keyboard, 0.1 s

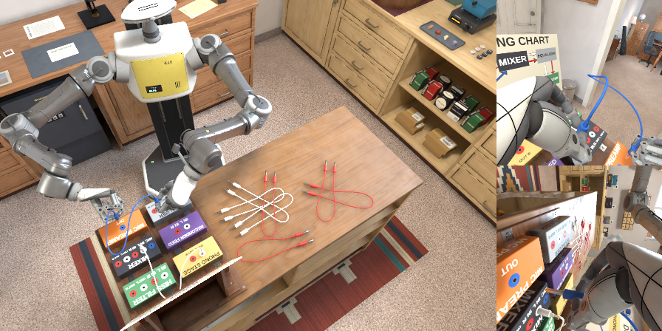R -447 1131 528, 51 58 -63, 78 0 63, 1, tips 18 39 122, 19 63 124, 7 49 68, -11 46 60. L -278 1014 529, -72 69 3, 4 0 100, 0, tips 18 -40 122, 19 -64 124, 7 -49 68, -11 -47 60. Base. Camera 1288, 1 83 55, 100 -2 0

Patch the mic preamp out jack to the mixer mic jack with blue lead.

R> a1 f8 x1 L> a2 f6 s2 q1 x1 index 0 -1 1
